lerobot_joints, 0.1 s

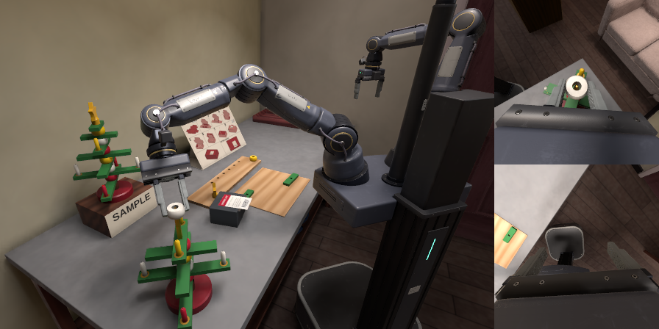R joints -10 11 9 97 -21 79 24, 407 -180 376, 0 0 -100, 0 -100 0, 110. L joints 69 41 -58 55 -2 72 -94, -135 747 295, -68 -9 -73, -14 99 0, 39. Torso joints 575. Base. Camera -653 719 656, 86 -24 -45, -28 -96 -1
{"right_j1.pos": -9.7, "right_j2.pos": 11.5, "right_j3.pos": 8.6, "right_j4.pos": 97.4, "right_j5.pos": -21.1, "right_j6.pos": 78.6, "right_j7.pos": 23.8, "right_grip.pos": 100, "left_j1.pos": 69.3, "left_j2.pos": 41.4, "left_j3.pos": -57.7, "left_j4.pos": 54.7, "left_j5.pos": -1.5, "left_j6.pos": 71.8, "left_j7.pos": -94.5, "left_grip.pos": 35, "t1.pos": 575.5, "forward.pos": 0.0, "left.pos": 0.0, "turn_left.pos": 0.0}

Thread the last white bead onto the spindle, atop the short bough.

{"right_j1.pos": -9.7, "right_j2.pos": 11.5, "right_j3.pos": 8.6, "right_j4.pos": 97.3, "right_j5.pos": -21.1, "right_j6.pos": 78.7, "right_j7.pos": 23.8, "right_grip.pos": 100, "left_j1.pos": 69.0, "left_j2.pos": 44.3, "left_j3.pos": -58.0, "left_j4.pos": 56.7, "left_j5.pos": 0.2, "left_j6.pos": 68.6, "left_j7.pos": -93.0, "left_grip.pos": 0, "t1.pos": 575.3, "forward.pos": 0.1, "left.pos": -0.1, "turn_left.pos": 0.0}
